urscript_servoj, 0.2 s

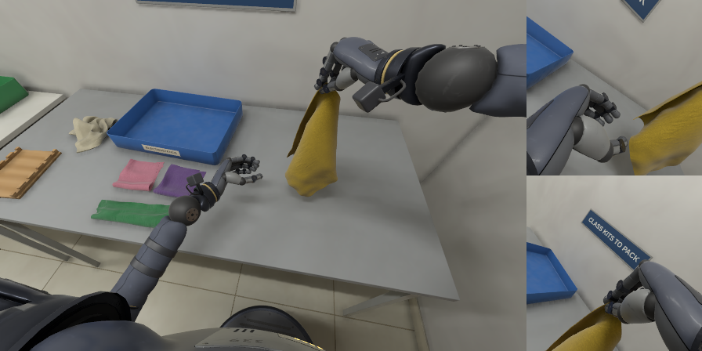R joints 124 45 -116 121 35 -30 83, 554 -35 412, 46 35 -82, 64 50 58, 0, tips 14 40 125, 22 48 125, 4 51 126, -13 47 122, -28 49 109. L joints -8 20 -11 118 45 -25 54, 504 100 168, 38 -90 -21, -93 -38 -6, 30, tips 15 -24 124, 21 -70 125, 4 -69 125, -13 -70 122, -28 -72 109. Torso joints 788. Base. Head 10 52. Camera 124 13 642, 60 11 -79, 17 -98 0
servoj([2.1663, 0.7821, -2.0194, 2.1147, 0.6135, -0.5305, 1.4519]) # right
rq_move(255) # right
set_thumb([0.014, 0.040, 0.125]) # right
set_index([0.022, 0.048, 0.125]) # right
set_middle([0.004, 0.051, 0.126]) # right
set_ring([-0.013, 0.047, 0.122]) # right
set_little([-0.028, 0.049, 0.109]) # right
servoj([-0.1469, 0.3445, -0.1867, 2.0631, 0.7796, -0.4374, 0.9488]) # left
rq_move(175) # left
set_thumb([0.015, -0.024, 0.124]) # left
set_index([0.021, -0.070, 0.125]) # left
set_middle([0.004, -0.069, 0.125]) # left
set_ring([-0.013, -0.070, 0.122]) # left
set_little([-0.028, -0.072, 0.109]) # left
set_torso([0.788])
set_base([0.000, 0.000, 0.0000])
set_head([0.1753, 0.9092])

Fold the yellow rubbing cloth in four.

servoj([2.1617, 0.7826, -2.0173, 2.1163, 0.6082, -0.5326, 1.4542]) # right
set_thumb([0.017, 0.062, 0.117]) # right
set_index([0.020, 0.040, 0.121]) # right
set_middle([0.004, 0.044, 0.123]) # right
servoj([-0.1274, 0.1371, -0.1829, 2.0047, 0.5782, -0.4199, 1.0138]) # left
rq_move(184) # left
set_thumb([0.015, -0.025, 0.124]) # left
set_index([0.021, -0.068, 0.125]) # left
set_middle([0.004, -0.068, 0.125]) # left
set_little([-0.027, -0.071, 0.109]) # left
set_torso([0.789])
set_base([0.000, 0.000, -0.0002])
set_head([0.1768, 0.9088])
